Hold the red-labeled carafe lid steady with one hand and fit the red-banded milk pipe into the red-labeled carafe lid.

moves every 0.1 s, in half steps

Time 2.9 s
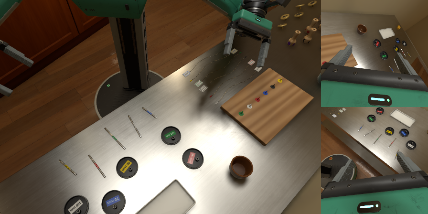C557 R407614349573567485494485401110e322636414 L562617367478550416408462501110e593652479

R500498502500500500460 L500498502500500500469
R507504495500506500460 L490502492502498498500
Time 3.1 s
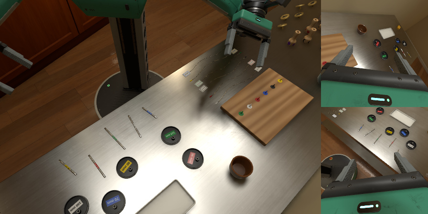C557 R407614349573567485493485401086e322636414 L562617367478550416408462501095e593652479

R518516485500512498460 L473508474505498495500
R531530472503522497460 L455514453506496493500
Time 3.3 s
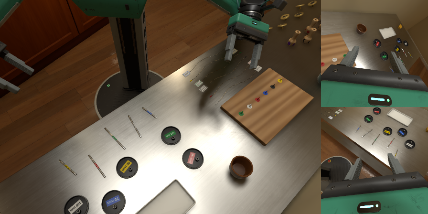C557 R410617346572566481487486402055e323637414 L558618363480552417407464499079e596649476

R543540460505530495464 L443520434506494491500
R551546456505534495500 L439526425503494488500e552408421
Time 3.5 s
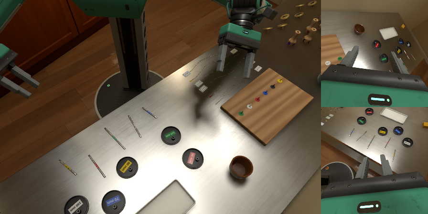C557 R414620343571566475478488403030e325640413 L553620357483555418406466497079e601642468

R549548453505534495500 L439530423496496489500e546400422
R548548457503534495500 L444534430492500490500e534410428
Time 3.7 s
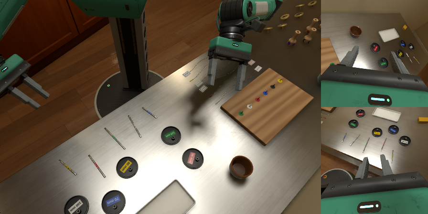C557 R421627336568565466463491408030e329642411 L545625345488554417404471496079e606631460

R543546460503530497500 L454538441490504490500e518434436
R541544462503528497500 L461542444488508489500e502470443
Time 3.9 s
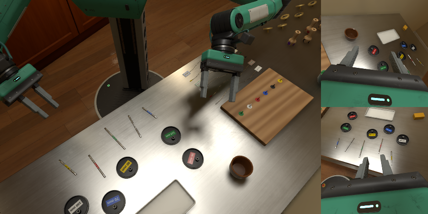C557 R426632331565565460453493412030e333646410 L540629339489552415403476498079e608623453

R546552457503530497500 L463554443491518486500
R554562450503532497500 L463568443494526482500
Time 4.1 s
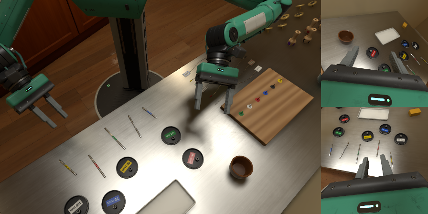C557 R432638326561564454443495418030e338649408 L537636332485550415402482506079e607624447

R554568448505532497500 L466574448500528480500
R552570450505528495500 L469574454507530479500
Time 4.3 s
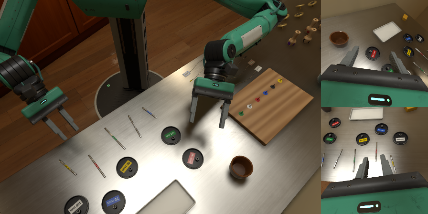C557 R438646320556565448434498425030e345652406 L534645326481553417402489516079e604630443

R547572453503524497500 L472574461513530478500
R542572456500520498500 L475572464514526481500
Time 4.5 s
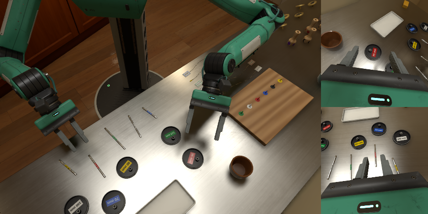C557 R443654315553565445428499431030e352656406 L531653322477559423404496526079e602633438

R532560466500512498500 L478560469512518484500
R519544478 L483544476508512492500
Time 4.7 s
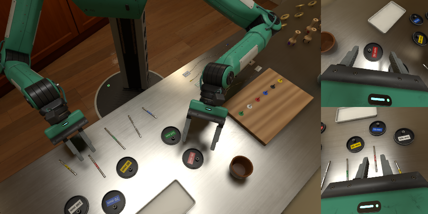C557 R447660311551565443425500433030e357658405 L529660318475563427405500532079e599636433

R508524492498502500500 L490522490
L496504499500500498500
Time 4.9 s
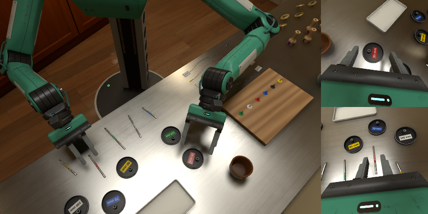C557 R447663310551564443425500434030e358659405 L528662317474564428406500533079e597638431

L497498503500500498500
hold
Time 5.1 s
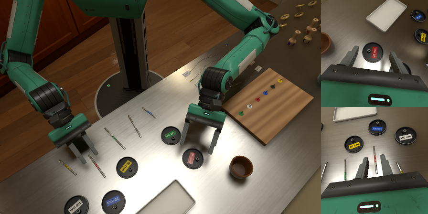C557 R447662310551564442425500434030e358659406 L528662317475564428406500533079e597638431

hold
hold
hold
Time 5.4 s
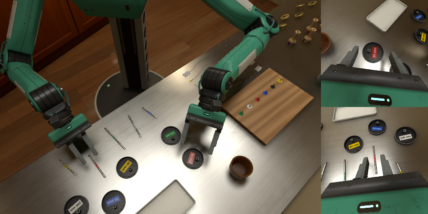C557 R447663310551564442425500434030e358659406 L528662317475564428406500533079e597638431

R498496502 L499496504
R497494503 L499494504
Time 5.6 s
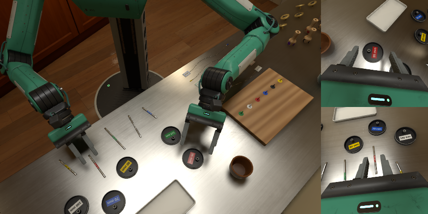C557 R447662310551564442425500434030e358659405 L528662317475564428406500533079e597638431

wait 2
L497498503
hold
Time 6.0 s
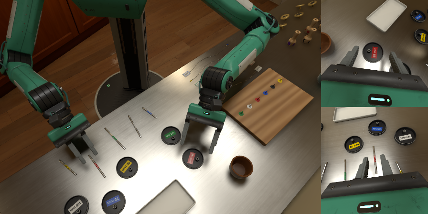C557 R447662310551564442425500434030e358659406 L528661317475564428406500533079e597638431

R503504497 L497504495
R513514488500502500500 L491512484e485512482
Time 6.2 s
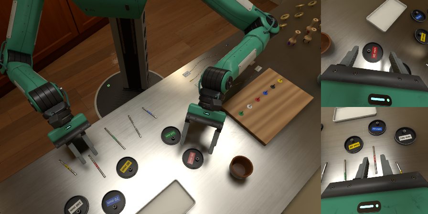C557 R448662310551564442425500434030e359659405 L528662317475564428406500533079e597638430

R518524485 L489524477
R517532487e527512500 L493532478
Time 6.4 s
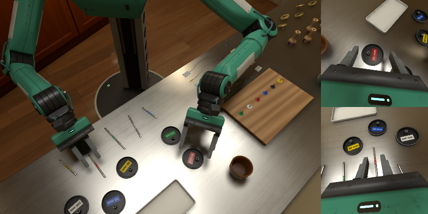C557 R450665308550564442425500434030e361659405 L527665314475564428406500533079e595640428

R512532492 L494532489
R502522498 L497520495498498500500
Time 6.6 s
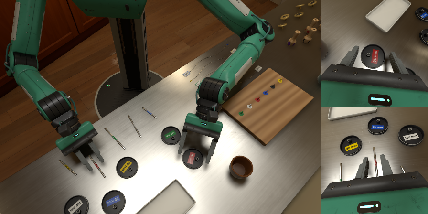C557 R451669306550564442425500434030e364661405 L527669312475564428406500533079e593642428

R500510502 L498510502
hold
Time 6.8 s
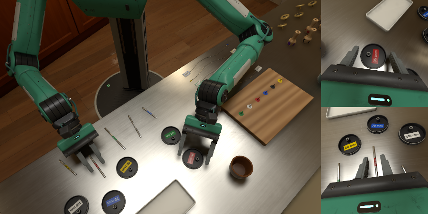C557 R451671306550564442425500434030e364662406 L527670312475564427405500532079e593643428

hold
hold
R498500502500500500470 L498498502500500500460
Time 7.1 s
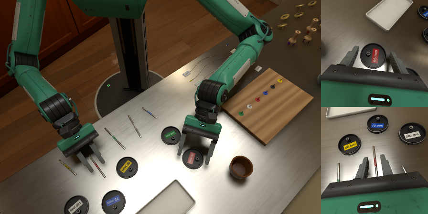C557 R451671306550564442424500434030e364662406 L527670312475564427405500532079e593643428

L498498502500500500460
L498498502500500500460
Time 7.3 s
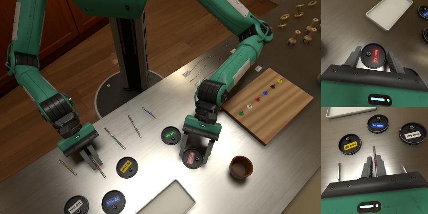C557 R452671307551564442425500434005e364662406 L527670312475564427405500532066e593644428

L500496502500500500490
L500496502500500500490
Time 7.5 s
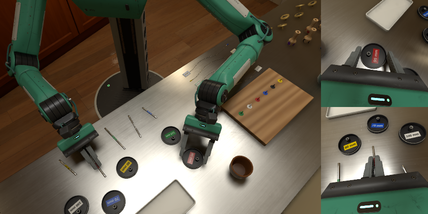C557 R451671307550564442425500434005e364662406 L527670312475564427405500532065e593643428

L498498502500500500490
L498498502
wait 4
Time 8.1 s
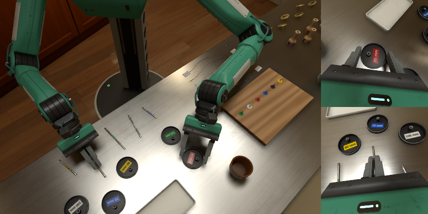C557 R451671306550564442425500434005e364662406 L527670312475564428405500532065e593643428

R501476504502500500500 L495474503498502498500
R503450507506500499500 L490452506497504493500
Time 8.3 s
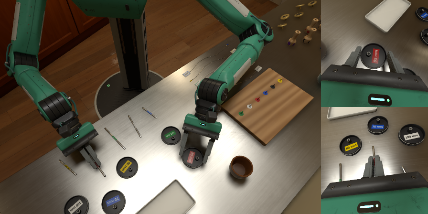C557 R452668307550565443424501434005e364661405 L526667312475564427406501533065e593643427

R509424514515502495500 L483438513496510483500
R517412524526502491500 L472436516496518472500
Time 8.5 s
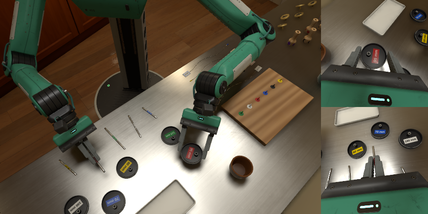C557 R453659309551568447424507435005e364658402 L524660313477565427408510538065e593641426

R522418531533500491500 L468446517494520470500
R524432532535500491500 L468458517492520470500
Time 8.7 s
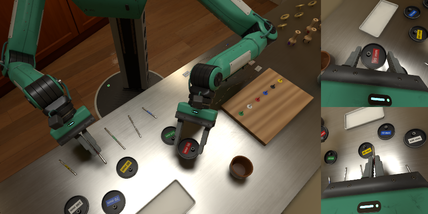C557 R455652311553571454424515436005e367653397 L521656315479566428411518543065e593638423

R526444532537502490500 L468468517493520468500
R526450532537502490500 L468472517494520470500
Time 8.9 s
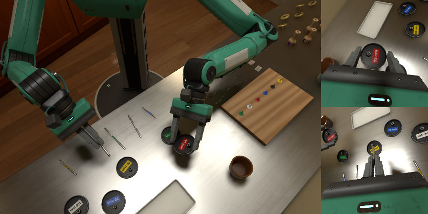C557 R458646314556575464425527440005e370649394 L518653316481566427418530549065e592637420

R528456533535502489500 L468476517494520470500
R528460533535502489500 L468478517492520470500
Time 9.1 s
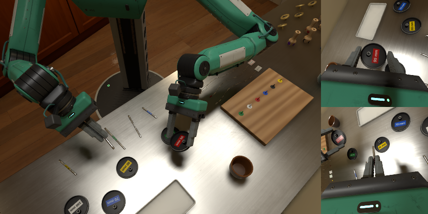C557 R462641319559577476426540446005e374647391 L514650318484567427428543555065e591636417

R528464533535500489500e543482483 L468480517492520470500
R530466531535500489500 L468482517494520470500
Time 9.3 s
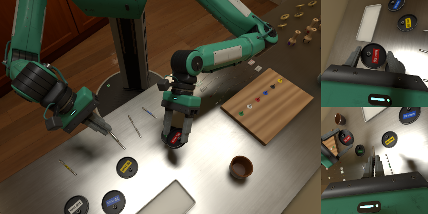C557 R465637322562577487428550453005e378645390 L510648320486566427438552559065e590635414

R532472532535502489500 L466484517494520470500
R534474530535502489500 L466488517492518470500
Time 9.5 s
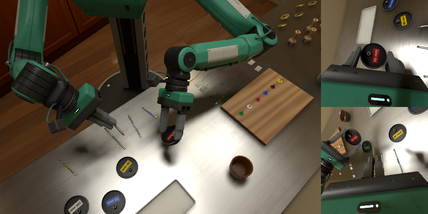C557 R468635324564576495429557459005e382643388 L507647321488567426446558561065e588635411

R538478531535502489500 L467488519493518468500
R543482530535502489500 L467488519493520468500
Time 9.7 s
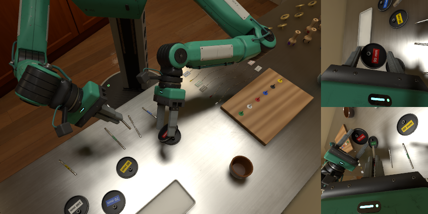C557 R472632328567574505431565467005e386642387 L504646323491566425458566563065e586635408

R550490525535500489500 L468492517494520470500
R557500521533500491500 L468496515494518472500
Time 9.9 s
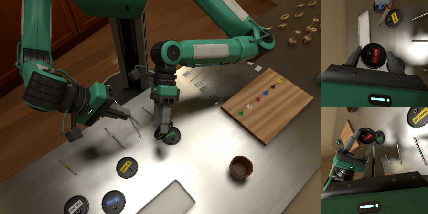C557 R479631331571569517435573479005e392641387 L500645325493565424474572564065e584634406

R549508511522502495500e549498502 L477498511495514478500
R534514503511502496500 L486500509497510487500
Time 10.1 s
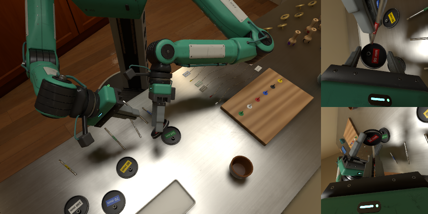C557 R485633331572566521436575485005e397641387 L498645326494564423483575564065e583634404

R518508502 L490500508499504494500
hold
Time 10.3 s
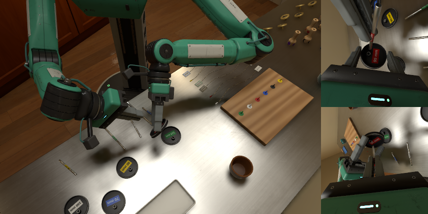C557 R486634331572565522436576486005e399641388 L497645326495564423485575564065e582634403

hold
hold
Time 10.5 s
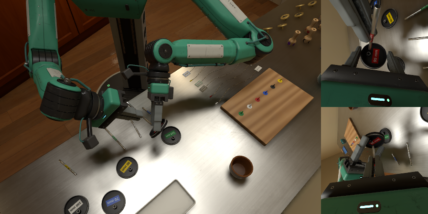C557 R486634331572565522436576486005e399641388 L497645326495564423485575564065e582634403

R508502500
R519506496502498502500e508478490
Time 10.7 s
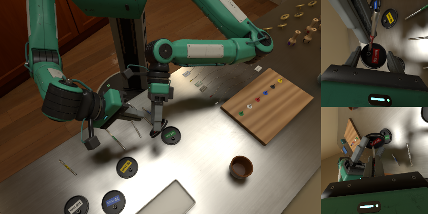C557 R488634331572566522436575486005e399641387 L497645326495564423485575564065e582634403

R517506496e503476488
R509504498e498484491
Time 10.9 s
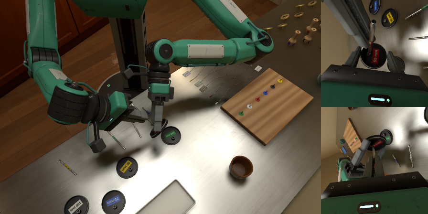C557 R490635330571566523435575486005e400638386 L497646326495564423484575564065e582634403

R502500500
hold
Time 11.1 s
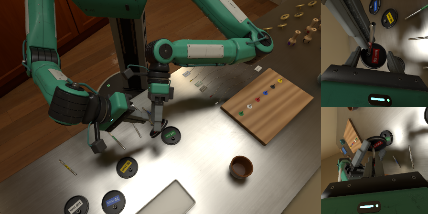C557 R490635330572566523435575486005e399638386 L497645326495564423485575564065e582634403

hold
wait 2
R500500502
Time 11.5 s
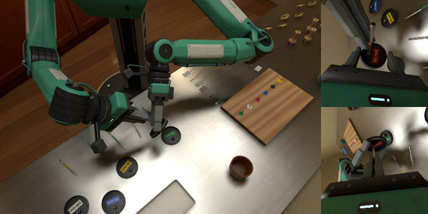C557 R490635330572566523435575486005e399638386 L497645326495564423485575564065e582634403

R502502498
R507504495
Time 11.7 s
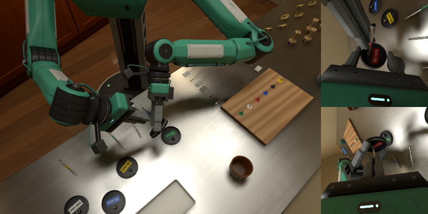C557 R490636330572566523435575486005e400637386 L497646326495564423484575564065e582634403

R511508494
R514510493 L495494505498502500500
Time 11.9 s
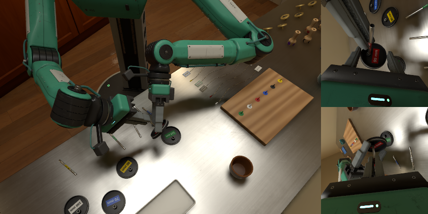C557 R491636329571566524435575486005e401637385 L498646326496565424484575564065e582634403

R516512491
R513510495
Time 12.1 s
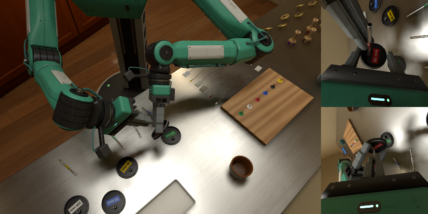C557 R493637328571566524435575486005e402636385 L498646326496564424484575564065e582634403

hold
hold
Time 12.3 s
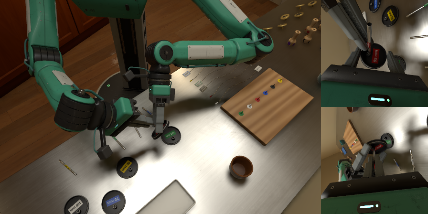C557 R493637328571566524435575486005e402635385 L498646326496564424484575564065e582634403

R495498505501506496500
R488492508503510495500
